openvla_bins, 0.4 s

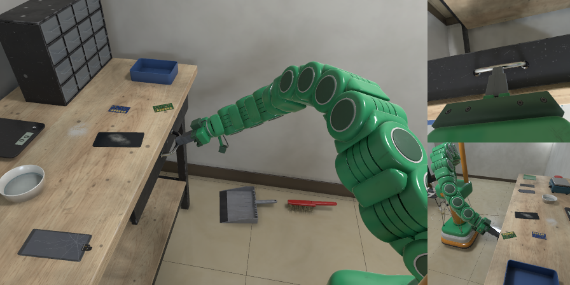R -119 -7 1155, -84 31 45, -17 63 -76, 0. Camera 804, 1 -77 -64

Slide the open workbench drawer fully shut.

120 127 129 128 128 128 0
